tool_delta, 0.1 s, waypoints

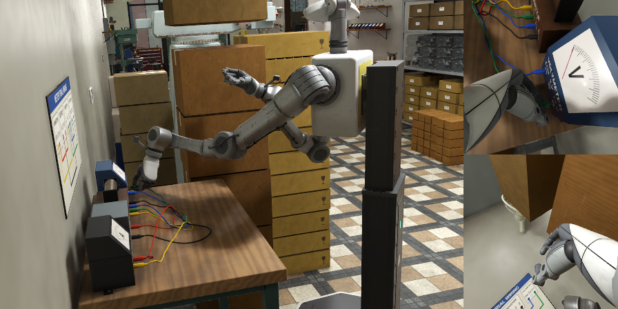R -34 196 1894, -75 -22 -63, -50 -45 74, 12, tips 16 31 122, 18 71 124, 7 47 80, -11 43 71. L -436 619 1826, -65 70 31, -24 -57 78, 0, tips 18 -39 122, 19 -61 124, 7 -48 69, -11 -46 61. Base. Camera 656, -2 27 96, 100 6 0

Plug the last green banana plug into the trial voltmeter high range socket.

R500500501500500500501t500500500i500500500m500500500r500500501 L501500501499499501500t501489496i502511495m500500500r500499500 B500500501
